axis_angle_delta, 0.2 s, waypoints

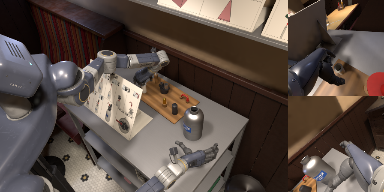R 543 169 999, 18 93 -31, 98 -18 0, 96, tips 15 -36 106, 21 130 107, 4 130 108, -13 131 104, -31 125 83. L 306 651 955, -4 27 -96, 99 14 0, 58, tips 15 3 124, 15 -96 125, 6 -43 74, -10 -40 66, -22 -39 60. Base. Camera 401 -404 1902, -7 70 -71, 99 -2 -11

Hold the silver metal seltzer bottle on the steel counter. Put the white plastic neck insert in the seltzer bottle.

right position: 0.0 3.0 1.0; thumb: 0.0 0.0 0.0; index: 0.0 0.0 0.0; middle: 0.0 0.1 0.0; ring: 0.0 0.0 0.0; little: 0.0 0.1 0.0
left position: 0.1 0.1 0.1; rotation: 0.37 -0.41 -0.83 0.4; gripper: 5.8; thumb: 0.0 0.0 0.0; index: 0.0 0.0 0.1; middle: 0.0 0.0 0.0; ring: 0.0 0.0 -0.1; little: 0.0 0.0 0.0
base: 0.0 0.0 0.0
